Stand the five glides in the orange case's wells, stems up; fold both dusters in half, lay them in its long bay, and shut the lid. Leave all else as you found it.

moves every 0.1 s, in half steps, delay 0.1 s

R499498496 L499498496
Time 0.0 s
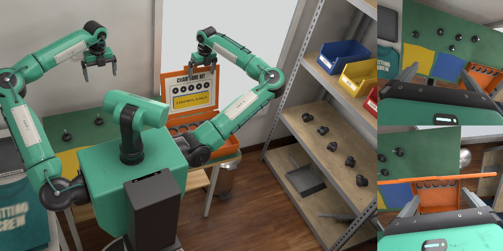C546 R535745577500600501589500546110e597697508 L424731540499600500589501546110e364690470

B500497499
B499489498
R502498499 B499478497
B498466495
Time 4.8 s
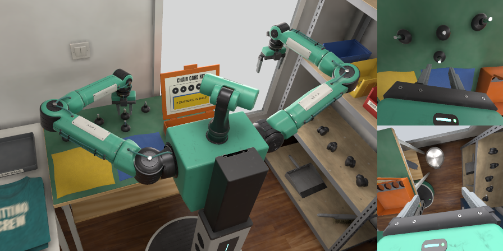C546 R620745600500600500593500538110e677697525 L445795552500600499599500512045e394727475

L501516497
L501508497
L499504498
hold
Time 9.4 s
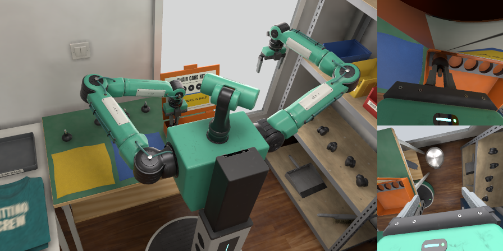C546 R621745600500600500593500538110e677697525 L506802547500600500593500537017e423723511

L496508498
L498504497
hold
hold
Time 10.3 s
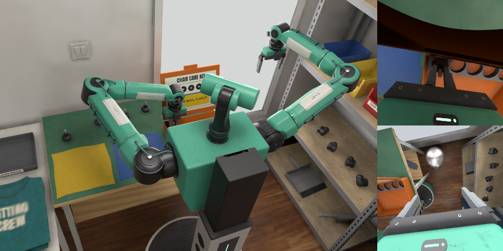C546 R621745600500600500593500538110e677697525 L506808547500600499593500537017e423727512

L499518498
L501510497
L501504497
L498502497502500499510
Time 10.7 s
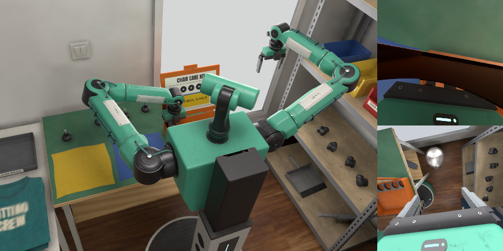C546 R621745600500600500593500538110e677697525 L506813547500600500593500537017e423730513

L498502497
hold
hold
hold
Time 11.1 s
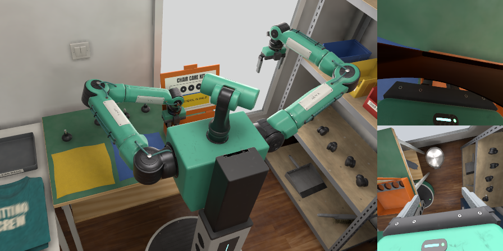C546 R621745600500600500593500538110e677697525 L506813547500600500593500537027e423730513

hold
L501474494
L500446493
L494416487
L480408485501502502505e481444472
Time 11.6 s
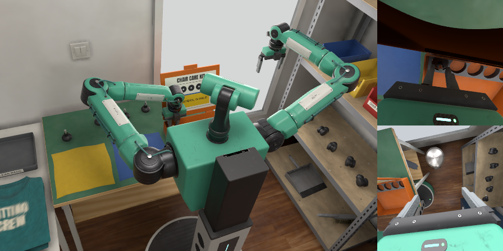C546 R621745600500600500593500538110e677697525 L506806547500600500593500537027e423728512

L445422486507506503500
L413448489509510503506
L390472490512512504500
L385484493513512505504
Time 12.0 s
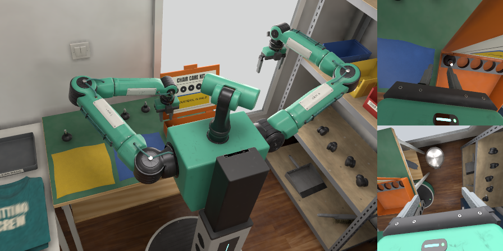C546 R621745600500600500593500538110e677697525 L493792544499600505595500532037e414719502

L384490499513512505500e432504410
L386490509513512505500e442506414
L391490525515514504500e453510423
L395492542514514503500
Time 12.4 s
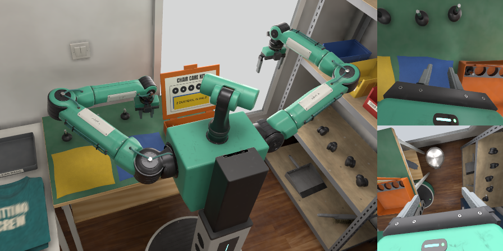C546 R621745600500600500593500538110e677697525 L469790545497599515597500523041e399719483

L402496559514512503500
L411500572512510504503
L424510577512510504500
L437524574511510502500e499522510
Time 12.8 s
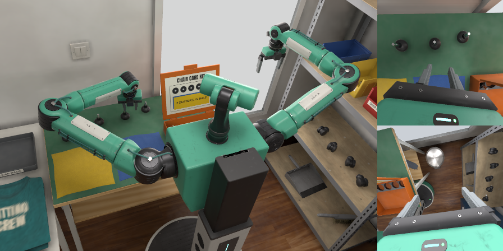C546 R620745600500600500593500538110e677697525 L450790559497597524599500515044e393723473

L459536554508506502500e503518515
L482540531506502501500
L496530512
L501516504
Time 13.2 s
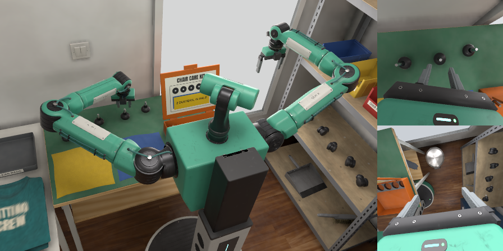C546 R620745600500600500593500538110e677697525 L442797569497596529599500511044e393727475

L501508502
L500504500
hold
hold
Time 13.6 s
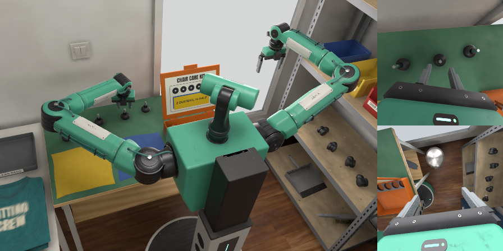C546 R621745600500600500593500538110e677697525 L442799569497596529599500511044e394729476

hold
L499516506
L496532515
L496546519
L495550518
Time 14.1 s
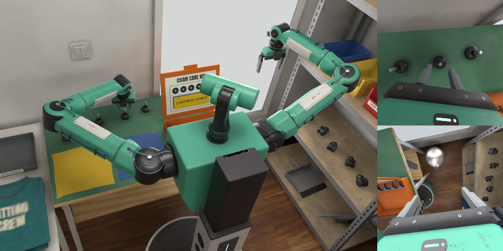C546 R621745600500600500593500538110e677697525 L442803572497596529599500511044e394730478

L497546514
L497536509
L499522506
L498510501500500500460
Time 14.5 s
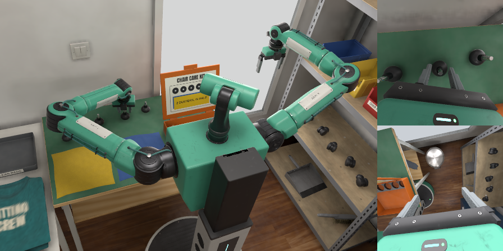C546 R621745600500600500593500538110e677697525 L441813575497596529599500511044e396735481

L500502500500500500460
L499502498500500500466
hold
hold
hold
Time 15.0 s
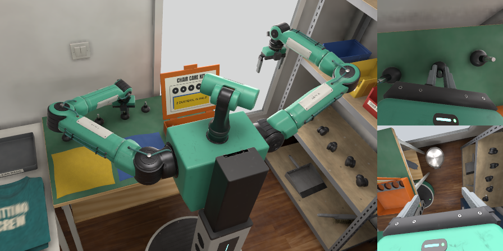C546 R621745600500600500593500538110e677697525 L441813575497596529599500511018e396736482

L499476498
L501448497
L507416488e498456487
L518404476
